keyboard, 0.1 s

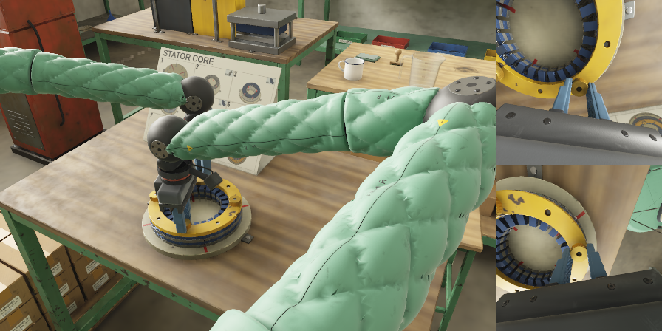R -157 598 682, 0 100 0, -17 0 -99, 25. L -132 598 872, 0 100 0, -55 0 83, 25. Base. Camera 677, -2 56 83, 100 3 0

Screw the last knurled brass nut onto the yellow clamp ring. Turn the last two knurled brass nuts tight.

R> q8 z13 L> r1 w1 q8 z13
